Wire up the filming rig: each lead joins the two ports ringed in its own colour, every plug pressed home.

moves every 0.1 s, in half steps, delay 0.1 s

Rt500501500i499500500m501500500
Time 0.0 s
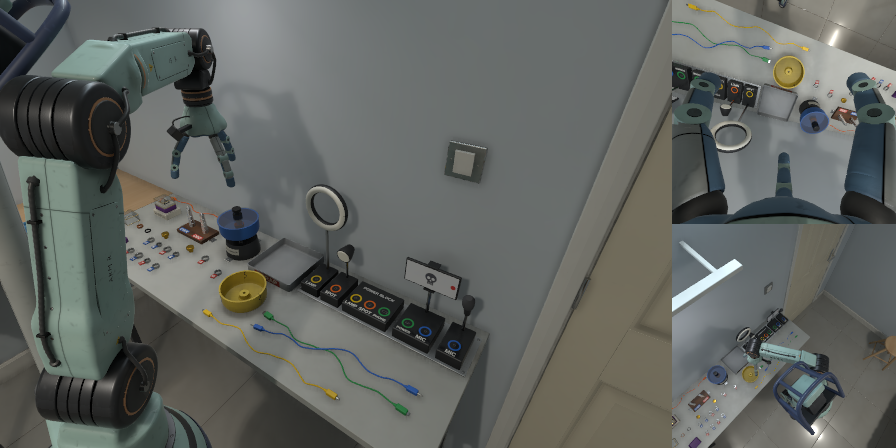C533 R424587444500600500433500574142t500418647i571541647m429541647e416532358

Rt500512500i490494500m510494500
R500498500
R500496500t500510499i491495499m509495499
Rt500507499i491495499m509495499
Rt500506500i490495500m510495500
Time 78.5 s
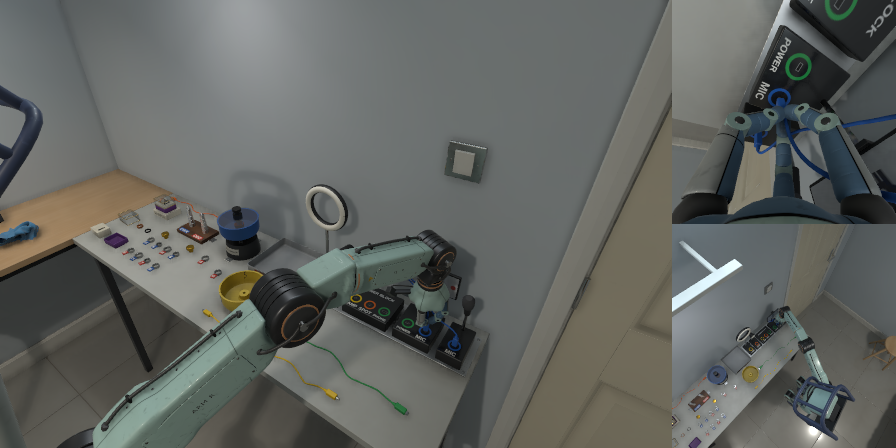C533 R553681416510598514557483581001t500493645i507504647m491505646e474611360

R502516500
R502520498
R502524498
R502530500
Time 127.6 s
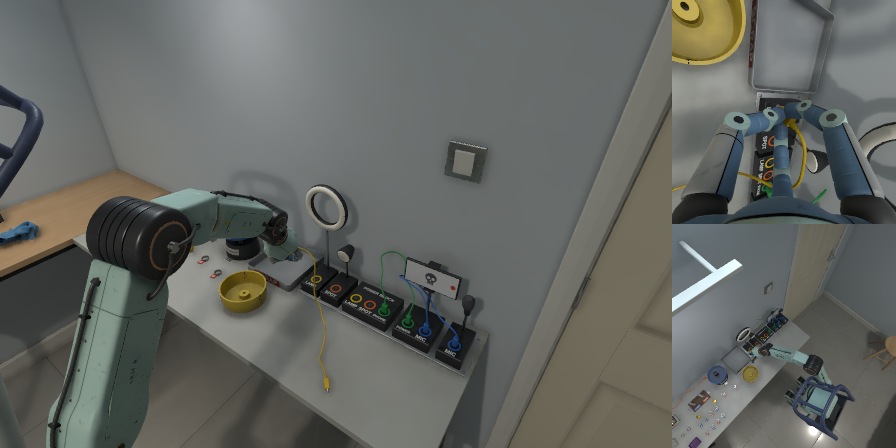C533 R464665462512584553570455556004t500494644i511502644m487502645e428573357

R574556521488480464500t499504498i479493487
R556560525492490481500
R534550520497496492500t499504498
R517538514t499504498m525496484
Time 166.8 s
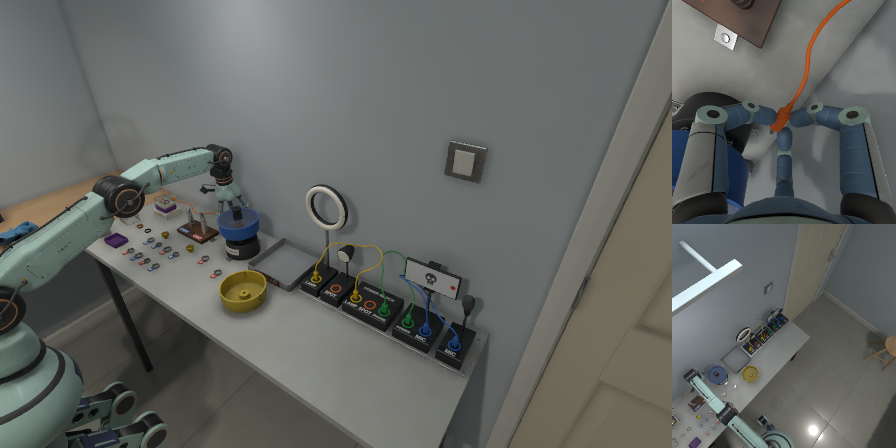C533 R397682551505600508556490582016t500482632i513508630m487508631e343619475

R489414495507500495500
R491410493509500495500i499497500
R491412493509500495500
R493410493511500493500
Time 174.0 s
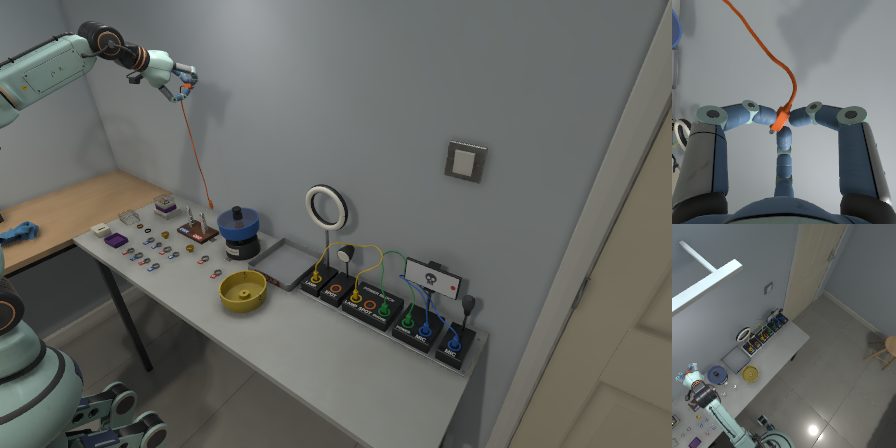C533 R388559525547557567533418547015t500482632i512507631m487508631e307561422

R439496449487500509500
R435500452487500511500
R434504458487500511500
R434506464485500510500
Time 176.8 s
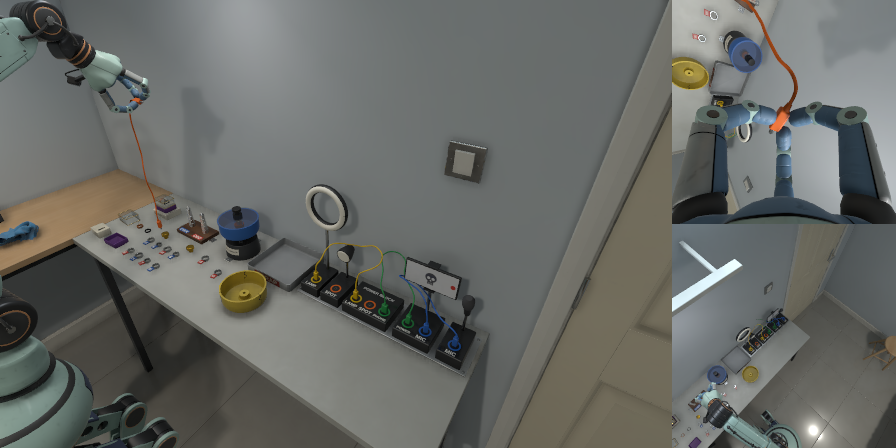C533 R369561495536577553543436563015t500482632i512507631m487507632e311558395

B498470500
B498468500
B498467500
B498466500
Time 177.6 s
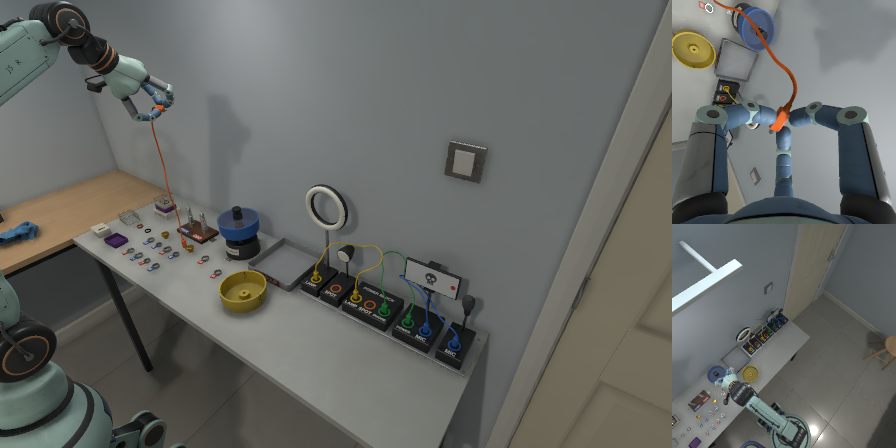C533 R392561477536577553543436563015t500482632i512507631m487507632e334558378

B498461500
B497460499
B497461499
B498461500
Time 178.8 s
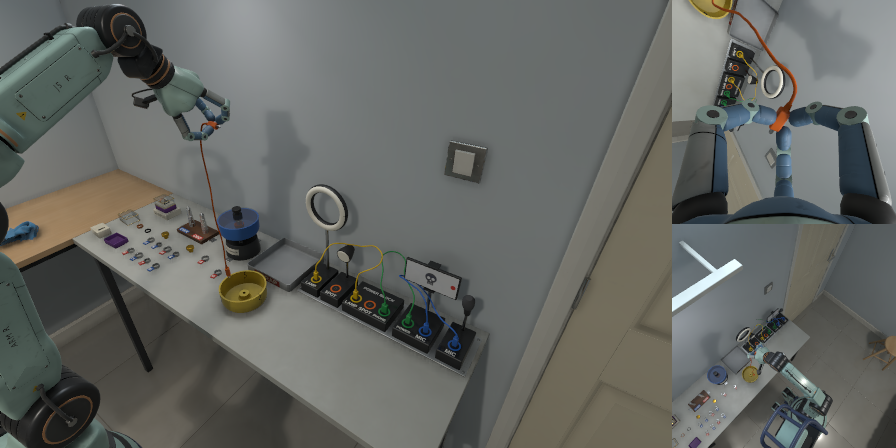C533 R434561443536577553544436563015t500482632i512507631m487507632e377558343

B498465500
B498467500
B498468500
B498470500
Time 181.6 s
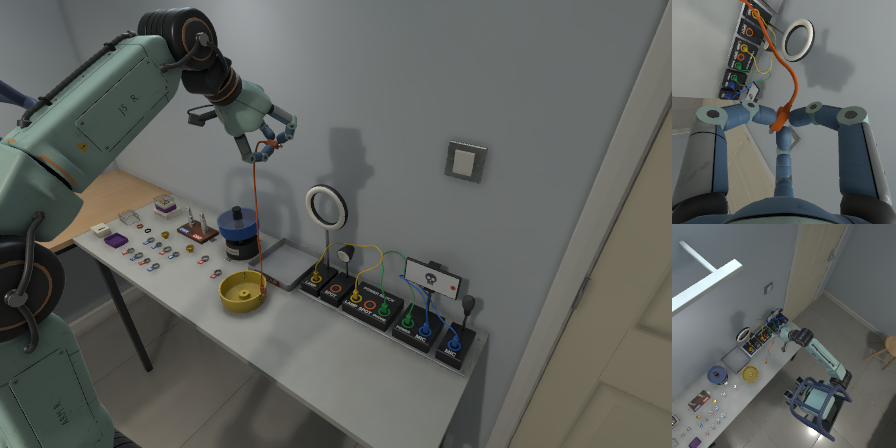C533 R467561417536577553544436563015t500482632i512507631m487507632e409558318

hold
hold
hold
hold
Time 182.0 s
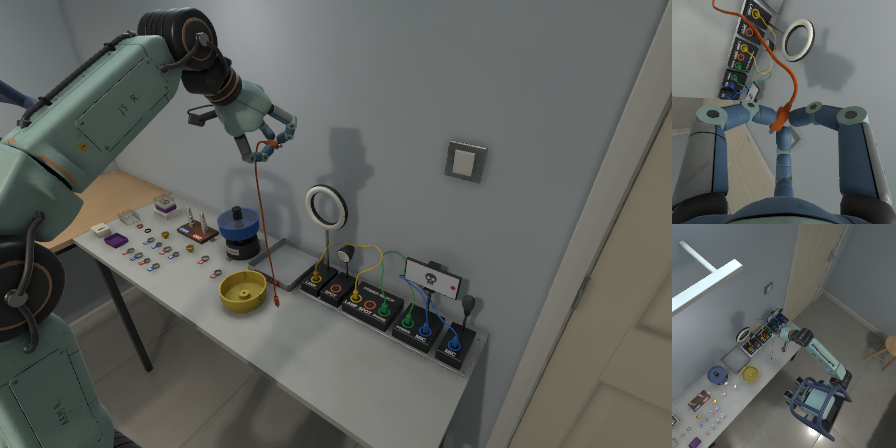C533 R467561417536577553544436563015t500482632i512507631m487507632e409558318

hold
hold
hold
hold
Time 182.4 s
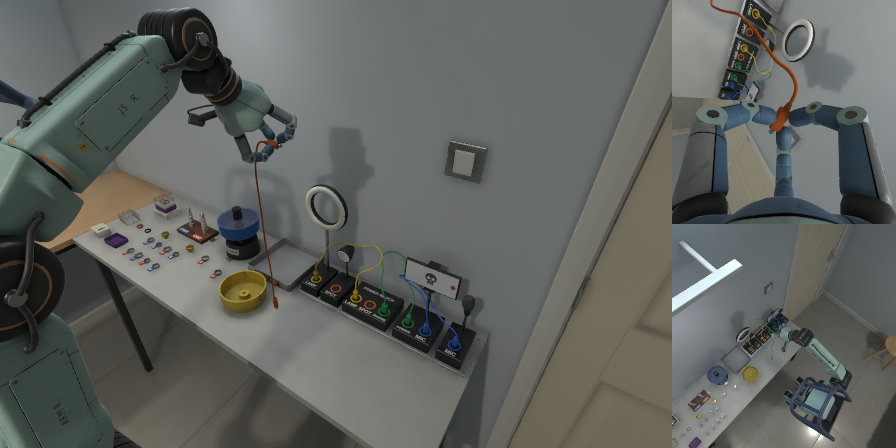C533 R467561417536577553544436563015t500482632i512507631m487507632e409558318

hold
hold
hold
hold
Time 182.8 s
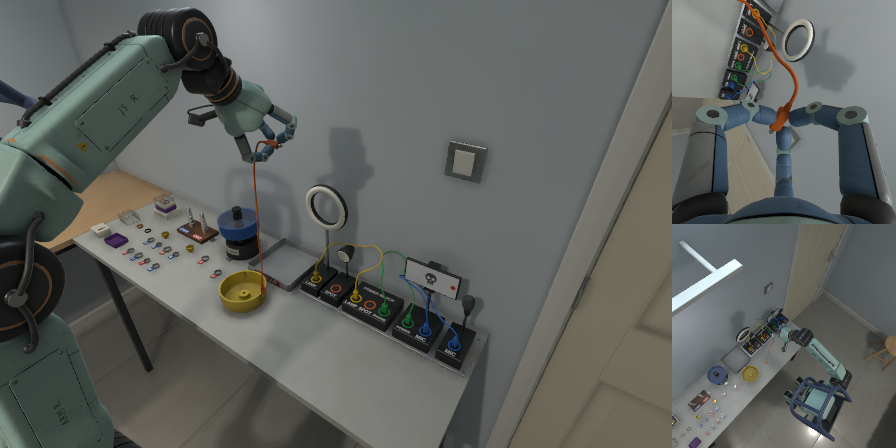C533 R467561417536577553544436563015t500482632i512507631m487507632e409558318

hold
hold
hold
hold
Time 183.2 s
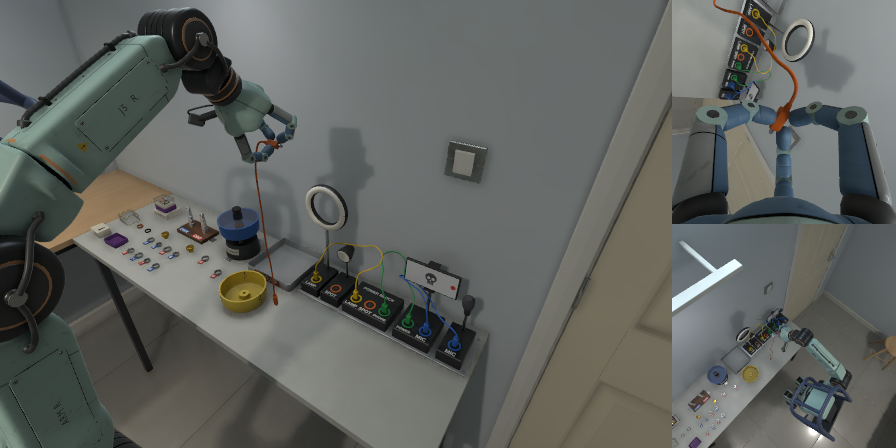C533 R467561417536577553544436563015t500482632i512507631m487507632e409558318

hold
hold
hold
Ri499496498m501497499
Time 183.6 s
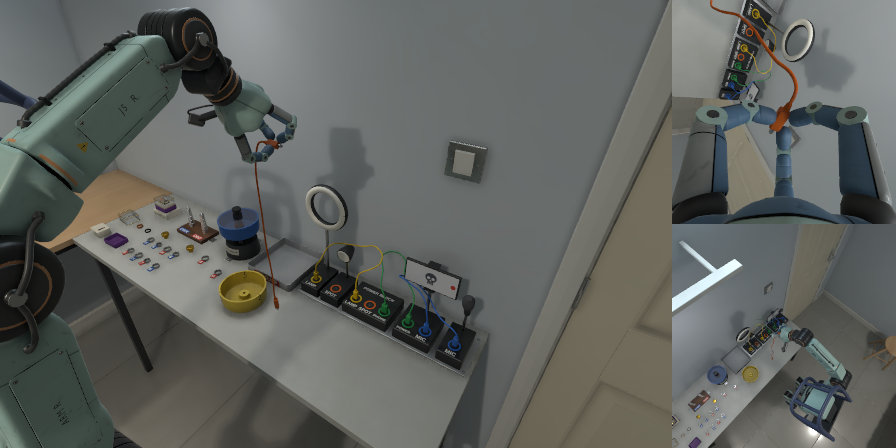C533 R467561417536577553544436563015t500482632i512507631m487507632e409558318

hold
hold
hold
hold
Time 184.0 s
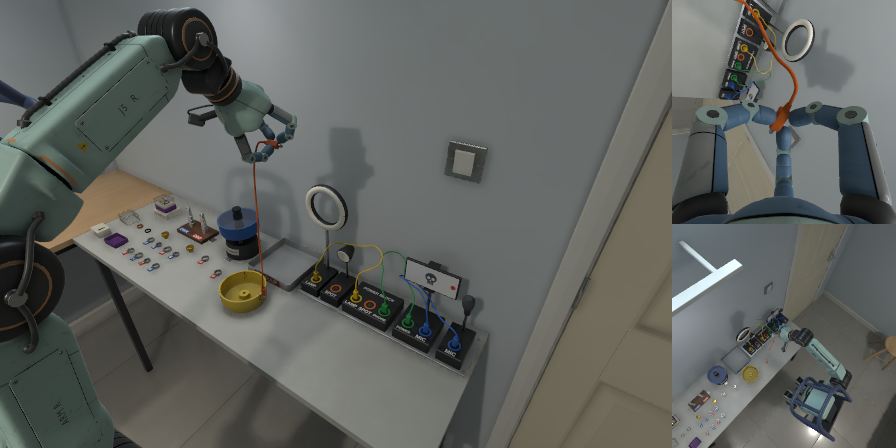C533 R467561417536577553544436563015t500482632i512507631m487507632e409558318

hold
hold
hold
hold
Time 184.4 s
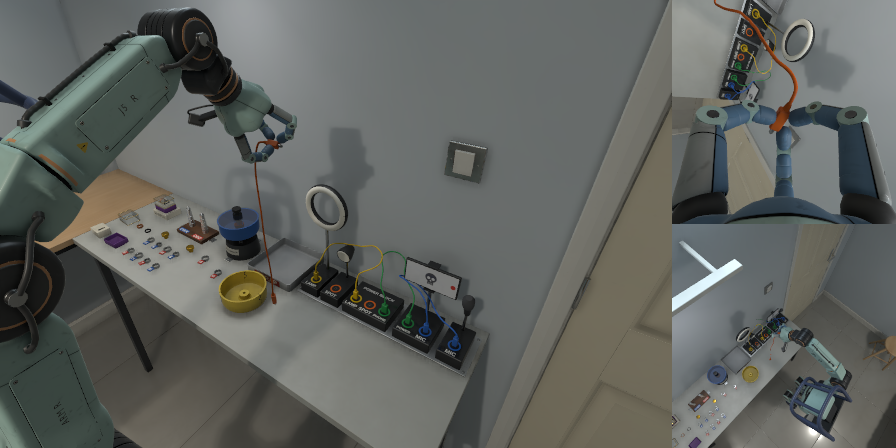C533 R467561417536577553544436563015t500482632i512507631m487507632e409558318

hold
hold
hold
hold
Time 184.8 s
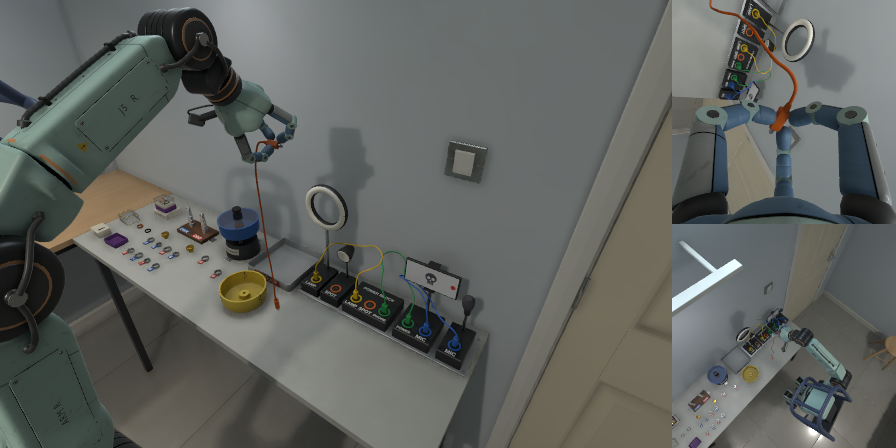C533 R467561417536577553544436563015t500482632i512507631m487507632e409558318

hold
hold
hold
hold
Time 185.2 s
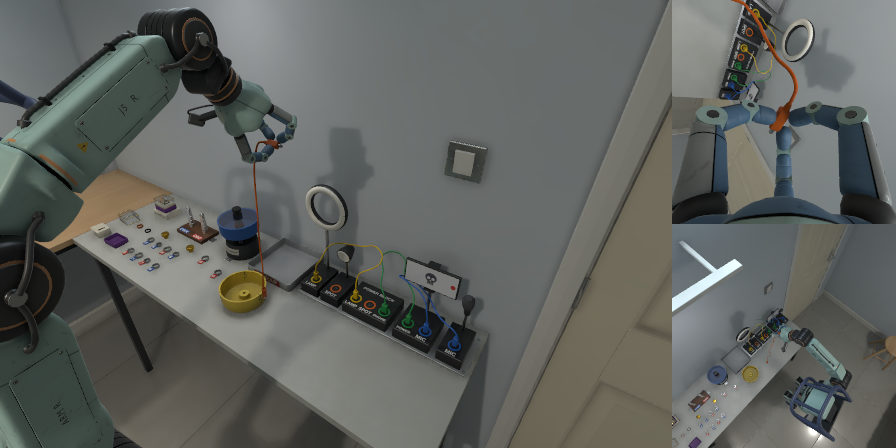C533 R467561417536577553544436563015t500482632i512507631m487507632e409558318

hold
hold
hold
hold
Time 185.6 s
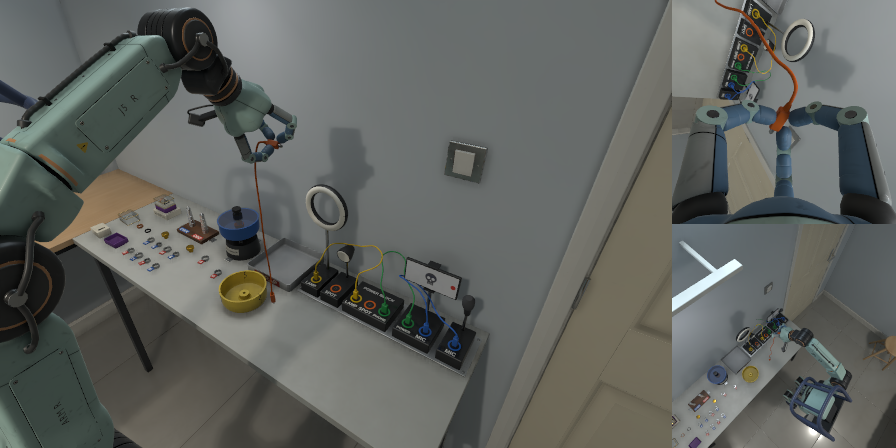C533 R467561417536577553544436563015t500482632i512507631m487507632e409558318

hold
hold
hold
hold
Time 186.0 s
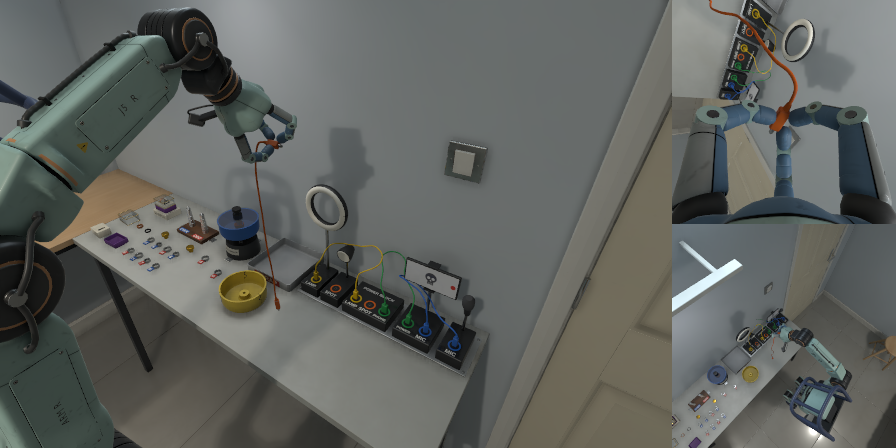C533 R467561417536577553544436563015t500482632i512507631m487507632e409558318

hold
hold
hold
hold
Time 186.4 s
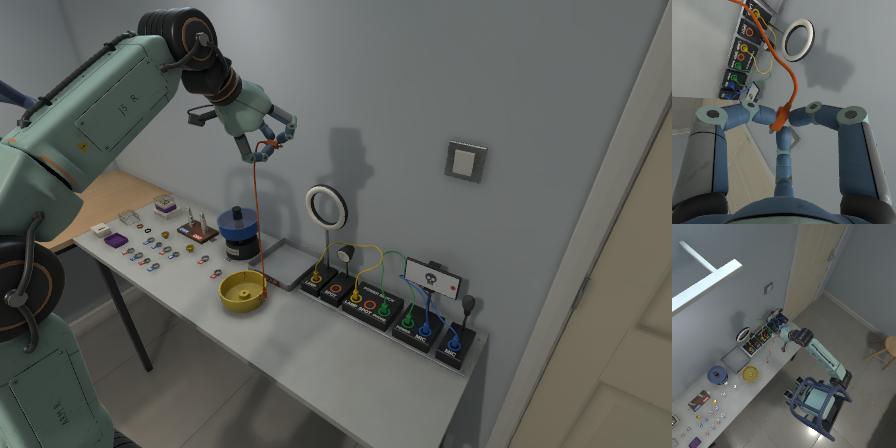C533 R467561417536577553544436563015t500482632i512507631m487507632e409558318

hold
hold
hold
hold
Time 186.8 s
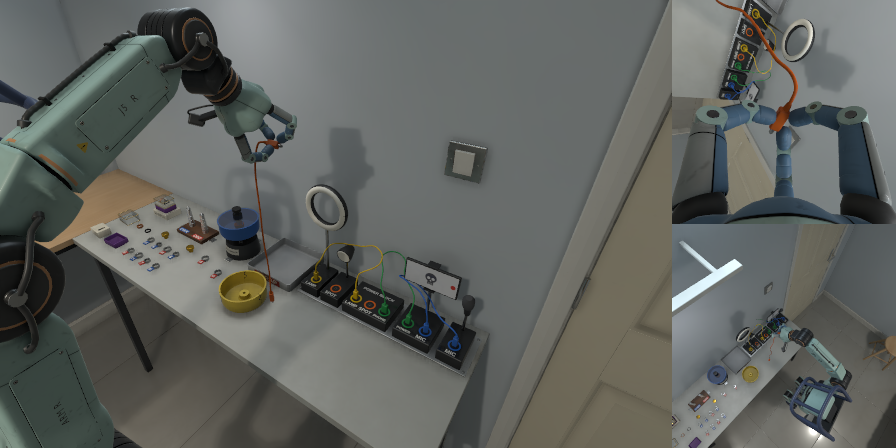C533 R467561417536577553544436563015t500482632i512507631m487507632e409558318

hold
hold
hold
hold
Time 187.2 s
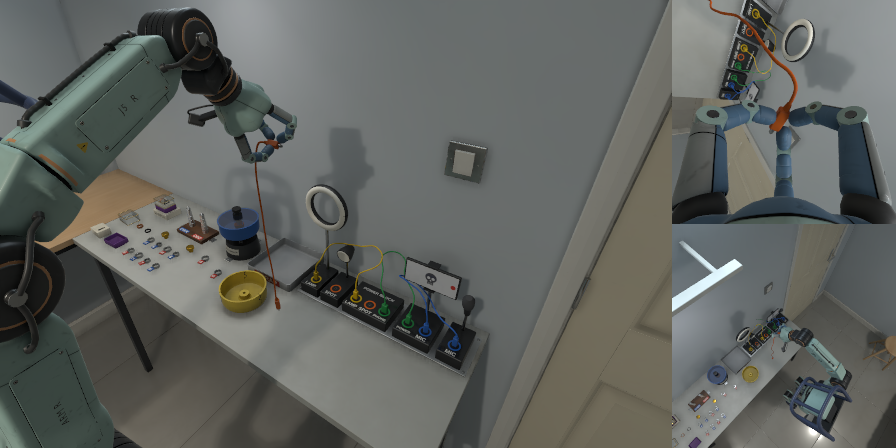C533 R467561417536577553544436563015t500482632i512507631m487507632e409558318

hold
hold
hold
hold
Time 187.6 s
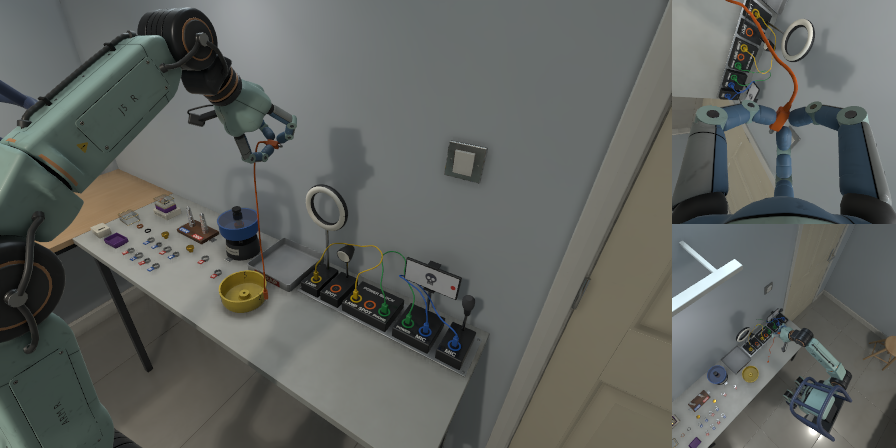C533 R467561417536577553544436563015t500482632i512507631m487507632e409558318

hold
hold
hold
hold
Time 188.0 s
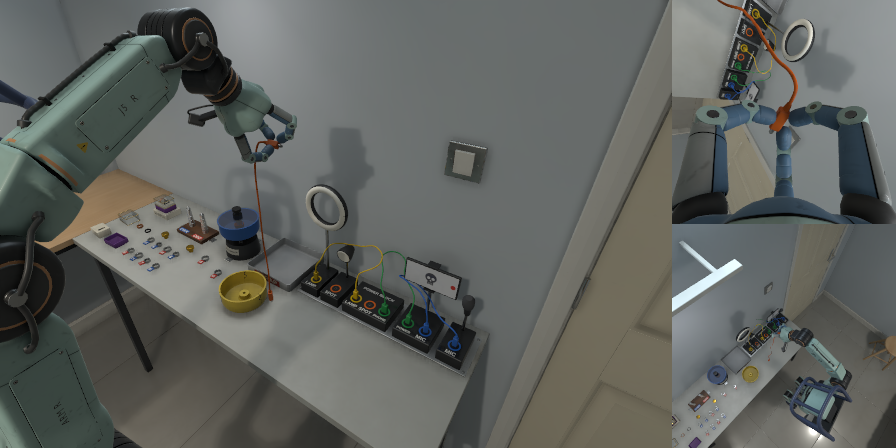C533 R467561417536577553544436563015t500482632i512507631m487507632e409558318

hold
hold
hold
hold
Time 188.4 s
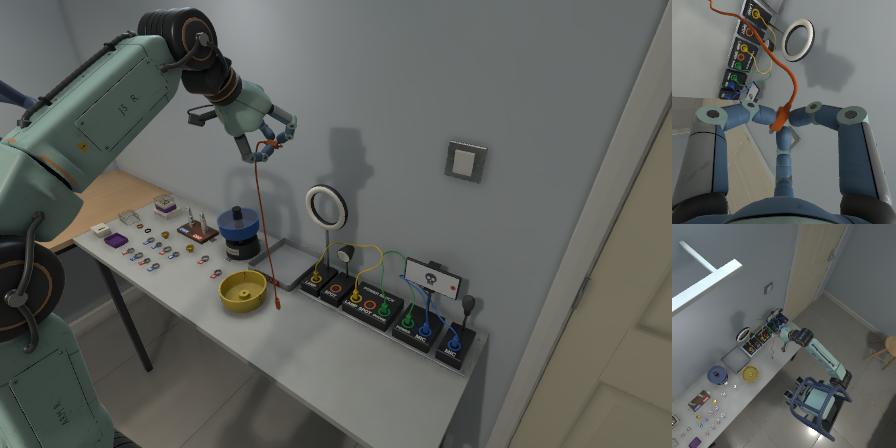C533 R467561417536577553544436563015t500482632i512507631m487507632e409558318

hold
hold
hold
hold
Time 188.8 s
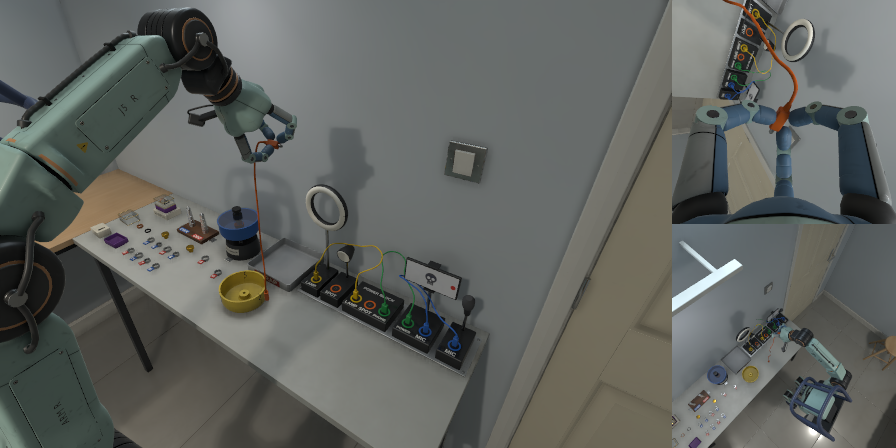C533 R467561417536577553544436563015t500482632i512507631m487507632e409558318

hold
hold
hold
hold
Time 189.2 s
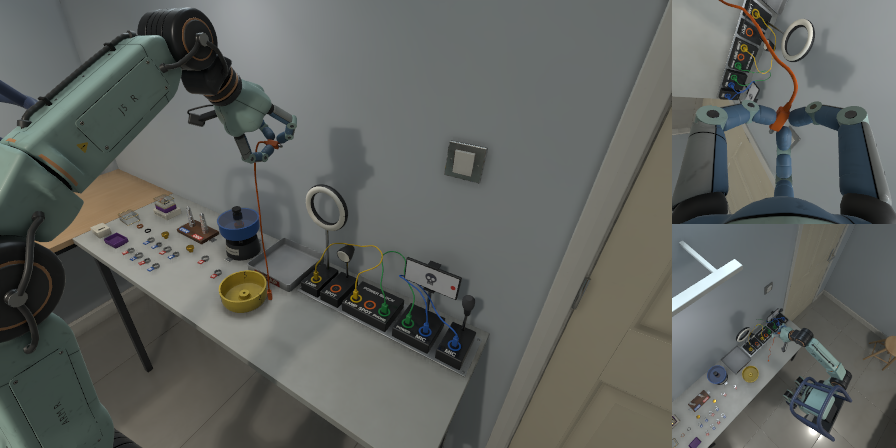C533 R467561417536577553544436563015t500482632i512507631m487507632e409558318

hold
hold
hold
hold
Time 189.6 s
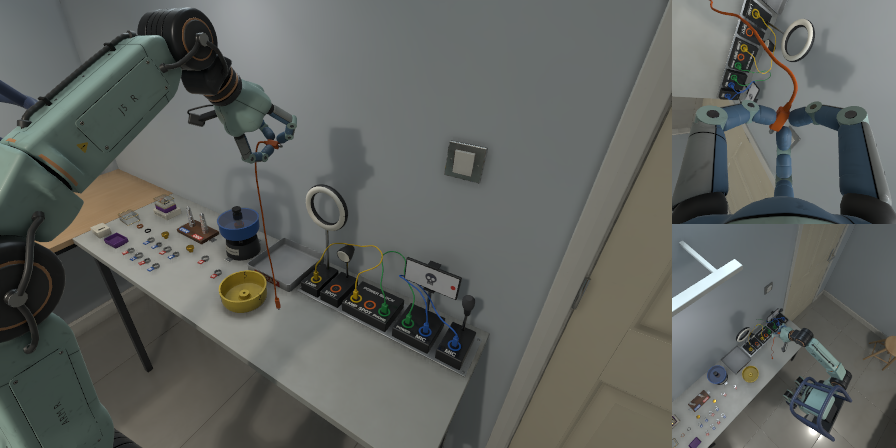C533 R467561417536577553544436563015t500482632i512507631m487507632e409558318

hold
hold
hold
hold
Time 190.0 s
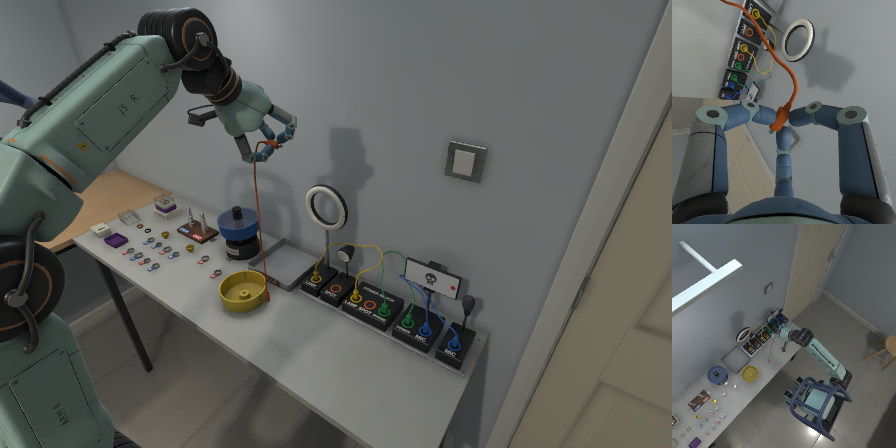C533 R467561417536577553544436563015t500482632i512507631m487507632e409558318

hold
hold
hold
hold
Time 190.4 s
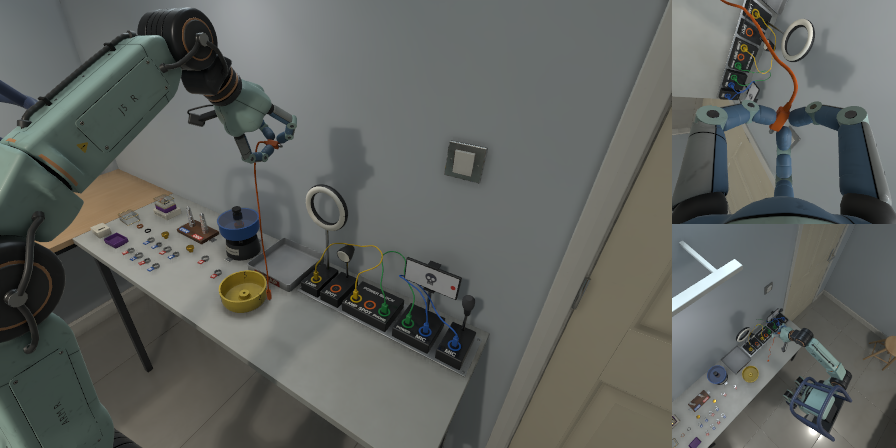C533 R467561417536577553544436563015t500482632i512507631m487507632e409558318

hold
hold
hold
hold
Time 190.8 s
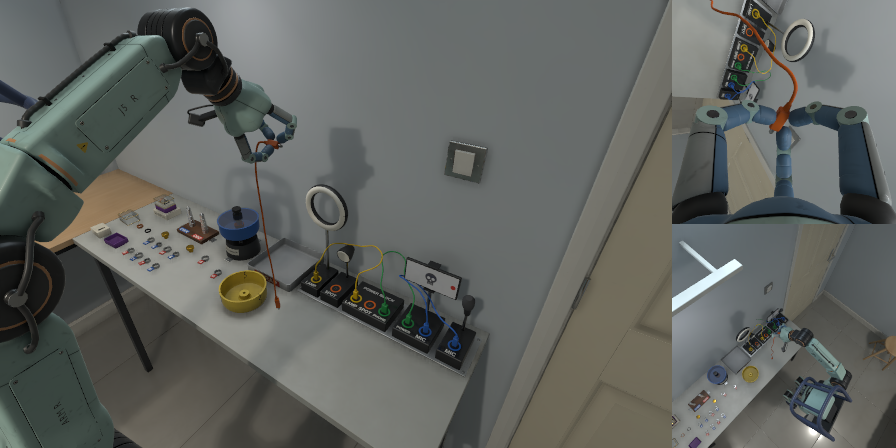C533 R467561417536577553544436563015t500482632i512507631m487507632e409558318

hold
hold
hold
hold
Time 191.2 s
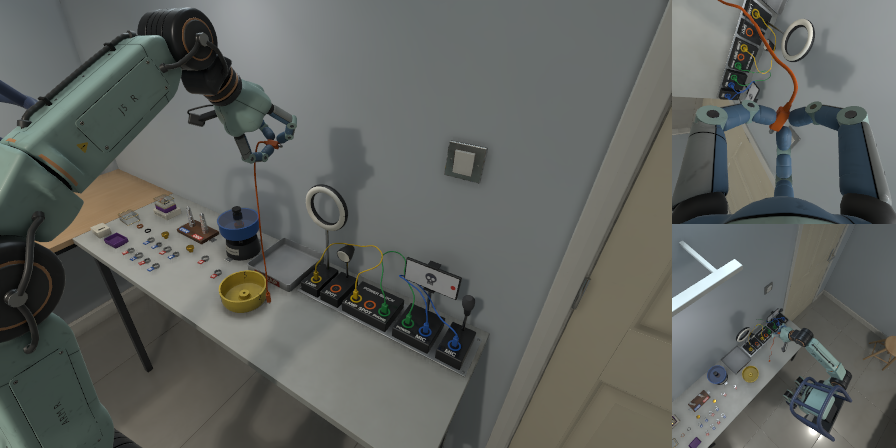C533 R467561417536577553544436563015t500482632i512507631m487507632e409558318

hold
hold
hold
hold
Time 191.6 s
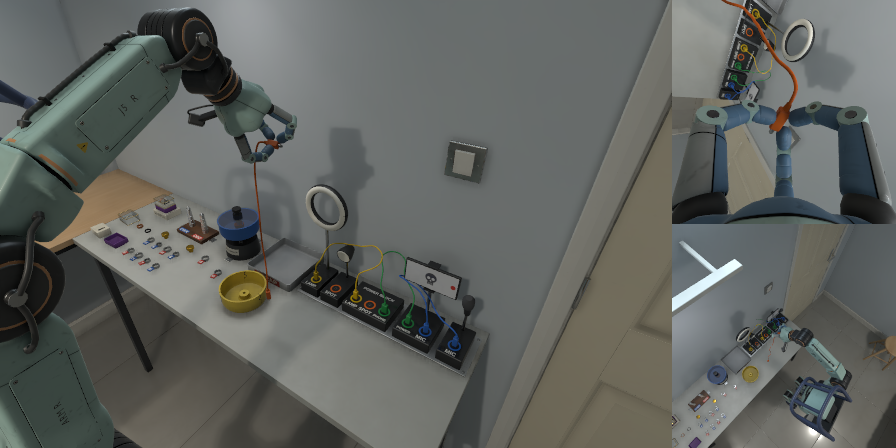C533 R467561417536577553544436563015t500482632i512507631m487507632e409558318

hold
hold
hold
hold
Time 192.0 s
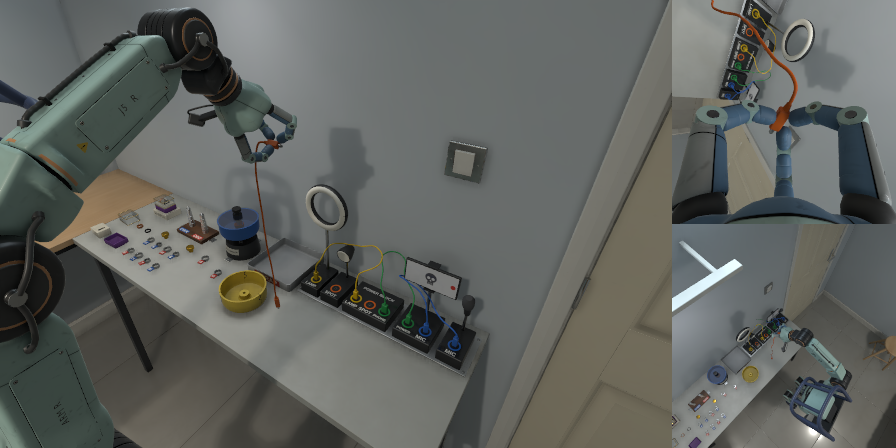C533 R467561417536577553544436563015t500482632i512507631m487507632e409558318

hold
hold
hold
hold
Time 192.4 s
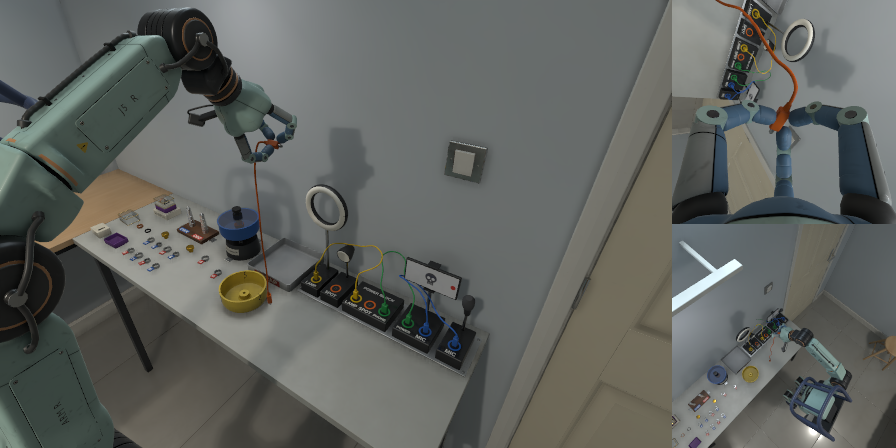C533 R467561417536577553544436563015t500482632i512507631m487507632e409558318

hold
hold
hold
hold
